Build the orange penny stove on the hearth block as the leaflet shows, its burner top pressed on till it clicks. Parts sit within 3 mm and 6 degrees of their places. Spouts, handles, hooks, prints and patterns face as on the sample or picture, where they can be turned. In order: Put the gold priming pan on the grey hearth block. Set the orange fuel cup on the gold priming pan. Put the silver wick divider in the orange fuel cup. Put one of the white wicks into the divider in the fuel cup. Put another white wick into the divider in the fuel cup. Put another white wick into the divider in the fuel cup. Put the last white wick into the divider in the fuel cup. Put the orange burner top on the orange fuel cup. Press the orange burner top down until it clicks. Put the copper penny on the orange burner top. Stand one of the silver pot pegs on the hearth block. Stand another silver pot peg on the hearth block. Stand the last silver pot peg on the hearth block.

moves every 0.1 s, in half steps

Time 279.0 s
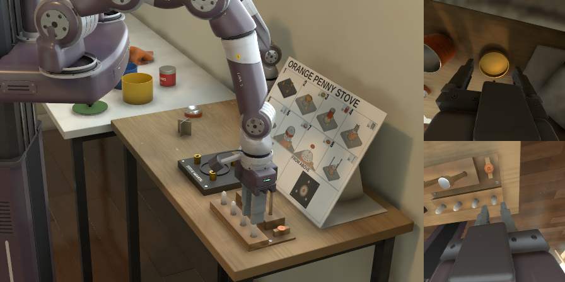C526 R526701567500600500543500410028e499580574 L540715708499600500543500410088e498602701

L496522501
R496498501 L498510500
hold
R498498500
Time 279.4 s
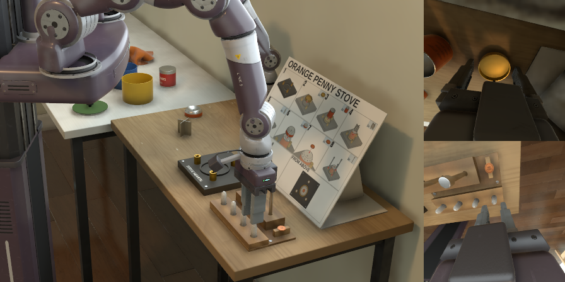C526 R525701567500600500543500410028e499579574 L540718708500600500543500410088e498605701

L498498500502500500477
hold
hold
hold
L498496498
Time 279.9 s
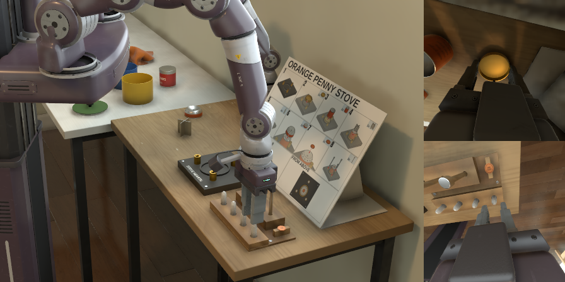C526 R525701567500600500543500410028e499580574 L540718708500600501543501410067e498605701

L494486499500500500497
L484474499
L456466492500500500497
L427462481500500500497
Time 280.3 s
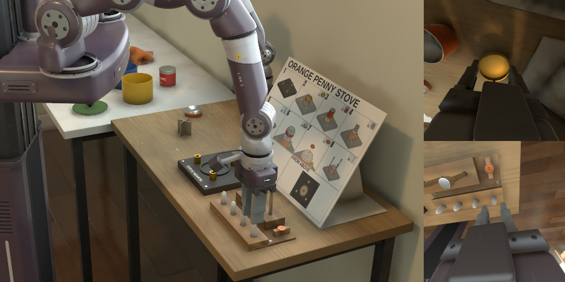C526 R526701567500600500543500410028e499580574 L534712707500600501543501410067e496598701

L410466466
L404472452
L407476438
L413478424
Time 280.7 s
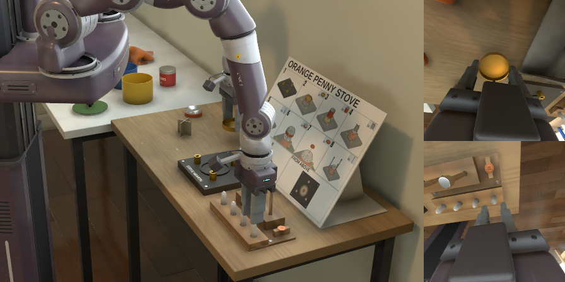C526 R525701567500600500543500410028e499580574 L515706697500600501543501410067e490585695

L426480416
L434480406
L447482398496500501500
L460484393e476484425
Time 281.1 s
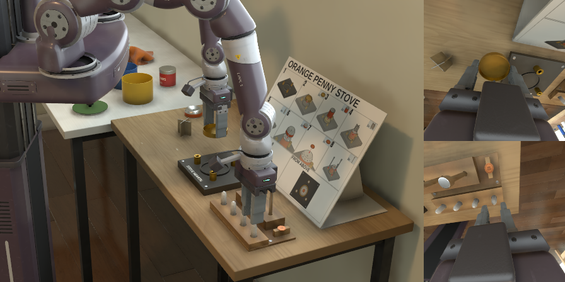C526 R525701567500600500543500410028e499580574 L502703677500600501543500410067e485578681

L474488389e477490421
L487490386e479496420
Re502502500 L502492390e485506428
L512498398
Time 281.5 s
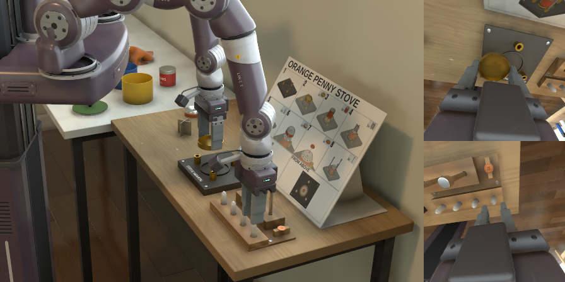C526 R525701567500600500543500410028e499580574 L501701654500600501543501410067e480577665

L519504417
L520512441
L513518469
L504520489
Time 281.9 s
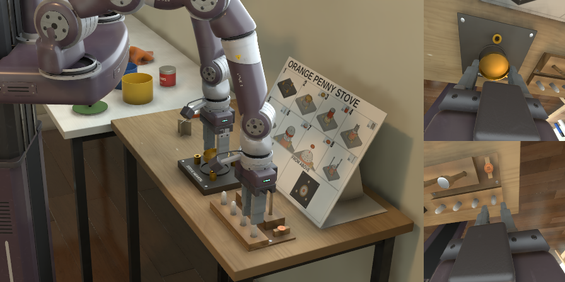C526 R525701567500600500543500410028e499580574 L504704644500600501543501410064e481581657

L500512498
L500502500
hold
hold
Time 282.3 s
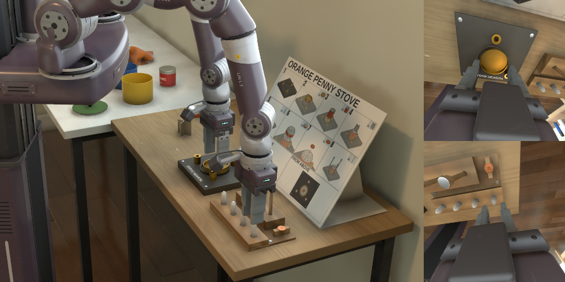C526 R525701567500600500543500410028e499580574 L504705644500600500543500410064e481583657

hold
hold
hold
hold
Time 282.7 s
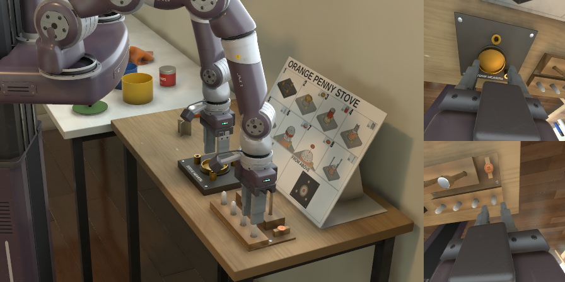C526 R525701567500600500543500410028e499580574 L504705644500600500543500410064e481583657

L498498502500500500516
hold
hold
hold
L498502502
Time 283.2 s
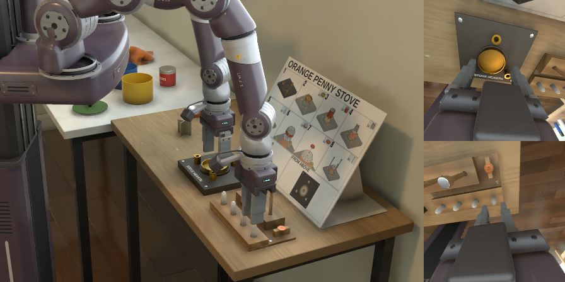C526 R525701567500600500543500410028e499580574 L504705644500600500543500410080e481583657

L499510506
L499518506
L499522504
L496524503
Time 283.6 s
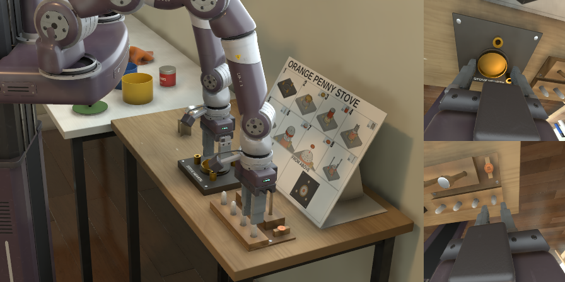C526 R525701567500600500543500410028e499580574 L504709645500600500543500410080e482586657

L498518502
L498510502
hold
L498500500
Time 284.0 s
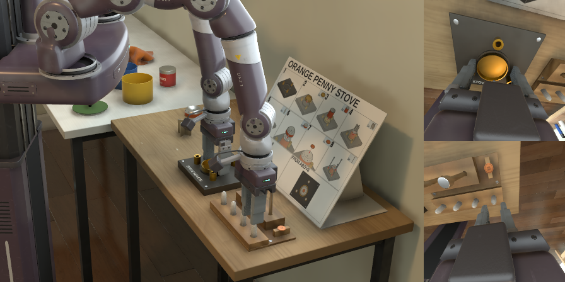C526 R525701567500600500543500410028e499580574 L504712645500600500543500410080e483589657

L498500500500500500484
hold
hold
hold
hold
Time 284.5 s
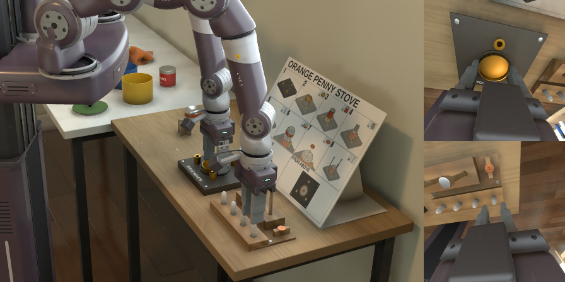C526 R525701567500600500543500410028e499580574 L504712645499600501543501410066e483589657

L502494498498500498497
L500492498
L498492500
L494494501
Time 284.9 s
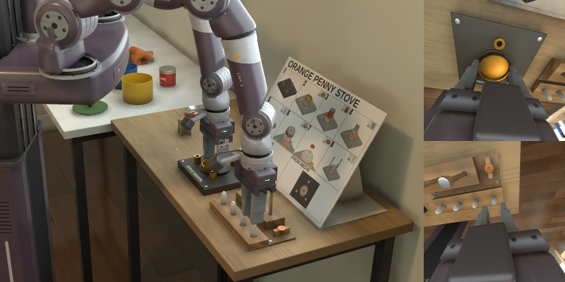C526 R525701567500600500543500410028e499580574 L504711645500600500543500410066e482588657

L494496503500500500500
hold
hold
hold
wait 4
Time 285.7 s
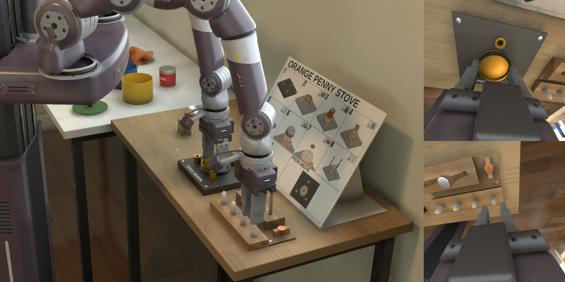C526 R525701567500600500543500410028e499580574 L503711645500600500543500410066e482588657

L500504502
L500508502
L500506502
hold
hold
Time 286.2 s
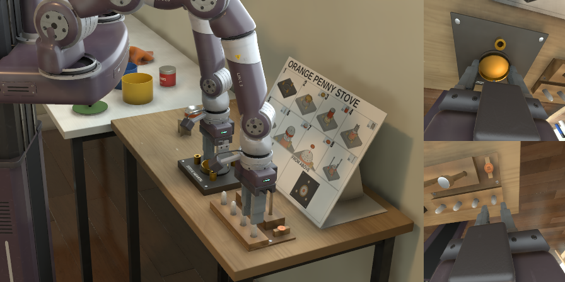C526 R525701567500600500543500410028e499580574 L504712645500600500543500410066e483589657

L498500502500500500510
hold
hold
hold
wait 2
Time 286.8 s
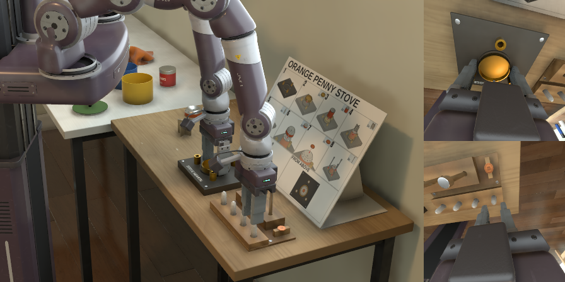C526 R525701567500600500543500410028e499580574 L504712645499600500543500410076e483589657

L500492500
L498480500
L496470511
L491462530
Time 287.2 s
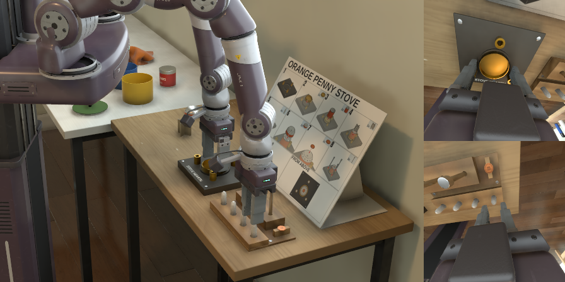C526 R525701567500600500543500410028e499580574 L504709646500600500543500410076e482586658

L492462556
L495468582
L502474601
L511480608
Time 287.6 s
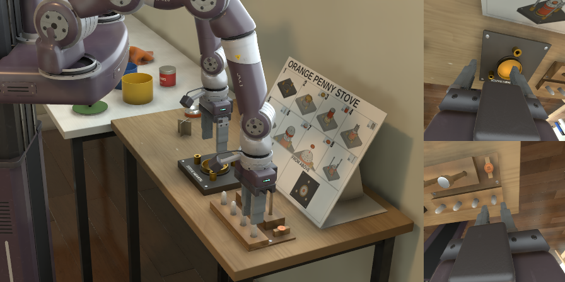C526 R525701567500600500543500410028e499580574 L503702661500600499543500410076e483578669

L519484606
L523486606
L530486606
L533488604
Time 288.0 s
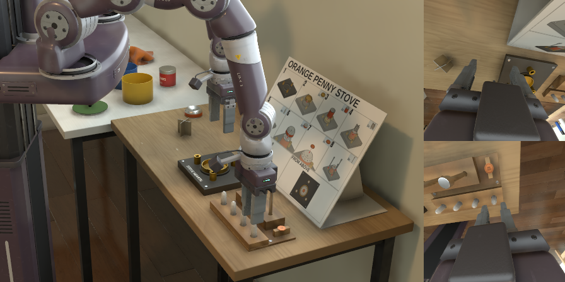C526 R525701567500600500543500410028e499580574 L509699683500600499543499410076e485575685

L537490603
L539490603
L541490602504500499500
L543490600
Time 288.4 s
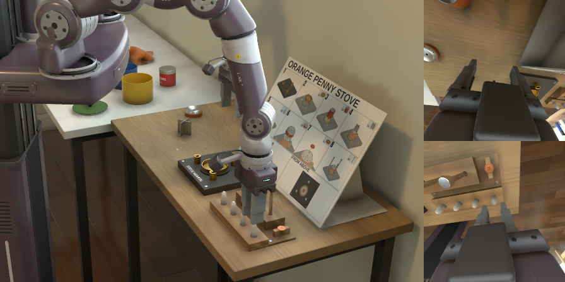C526 R525701567500600500543500410028e499580574 L517697703500600499543499410076e487576699

L545492600
L545494600
L544496598
L541500590
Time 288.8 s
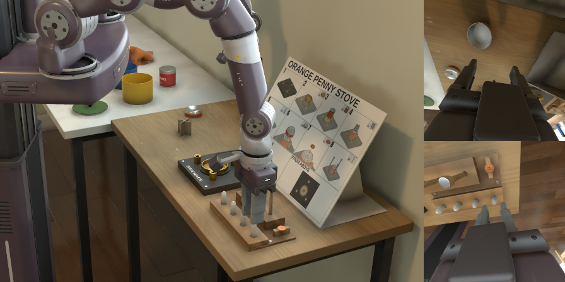C526 R525701567500600500543500410028e499580574 L527696724499600499543500410076e489581711

L534506573
L522514553
L512520532
L504522513
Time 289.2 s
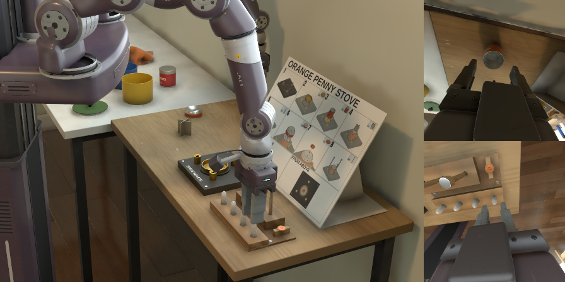C526 R525701567500600500543500410028e499579574 L532699735499600499543500410076e491588717

L500516502
hold
hold
hold
hold
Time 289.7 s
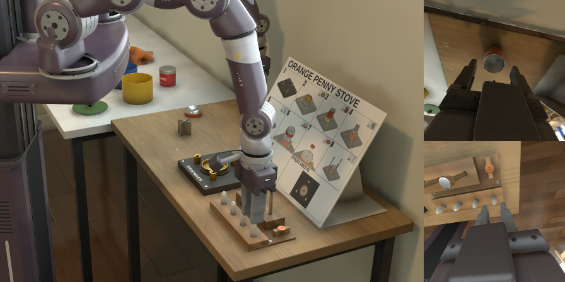C526 R525701567500600500543500410028e499579574 L533701736500600500543500410076e491590717

hold
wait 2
L496510499
L496522499
L496532499
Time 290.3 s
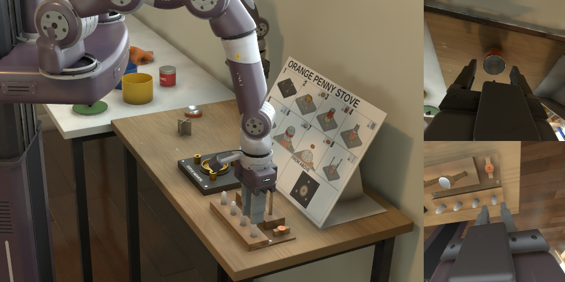C526 R525701567500600500543500410028e499580574 L532704736500600500543500410076e492592717

L498536500
L498532500
L498524498
hold
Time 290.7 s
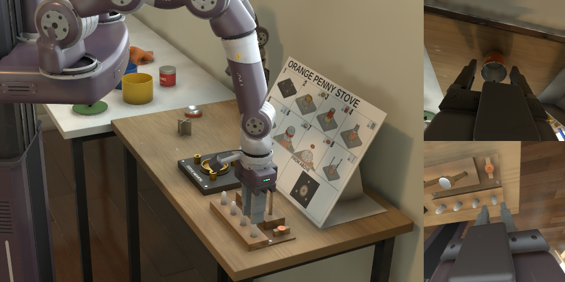C526 R525701567500600500543500410028e499579574 L532711736500600500543500410076e493599718

L498502498
hold
L498498498500498500473
hold
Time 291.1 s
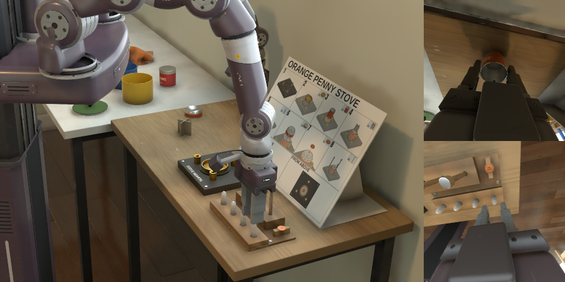C526 R525701567500600500543500410028e499579574 L532711735500600500544500410052e493599718

L498498500500500500500
L498498500500500500496
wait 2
L498496498
L498484498
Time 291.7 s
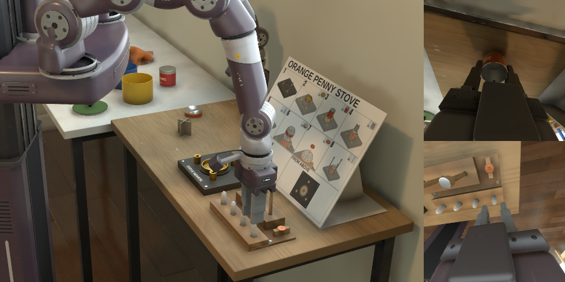C526 R525701567500600500543500410028e499580574 L532711736500600500544500410052e493599718

L497470492
L488454470
L479448443
L473452418
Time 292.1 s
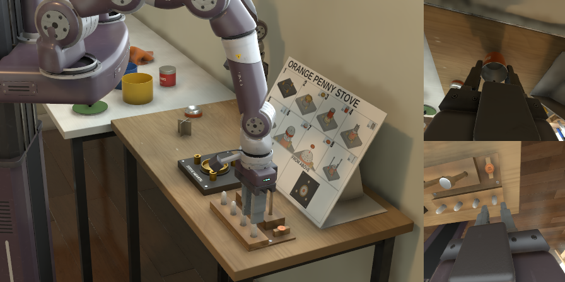C526 R525701567500600500543500410028e499580574 L530703730500600500544500410052e492589714

L468464400e487452441
L467474394
L464482393
L464486393
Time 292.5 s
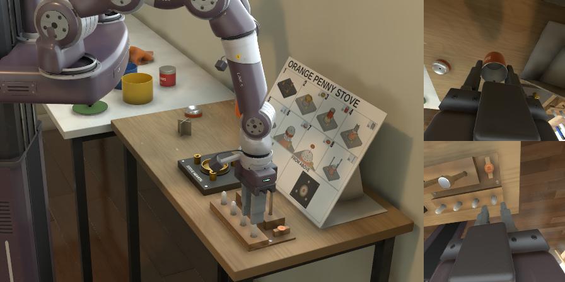C526 R525701567500600500543500410028e499580574 L524697709500600501544501410052e489579701

L464488391
L466488390
L464490391
L464492391
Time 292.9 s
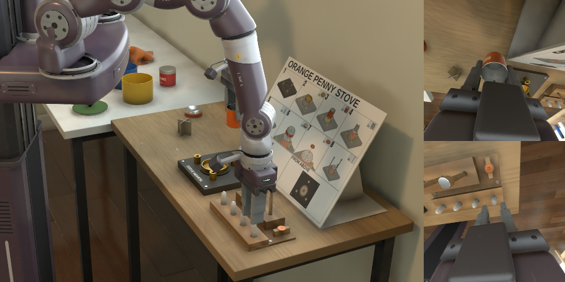C526 R525701567500600500543500410028e499580574 L517695686500600501544501410052e486574686

L464494391496502501500
L464496391
L464496393
L465498395
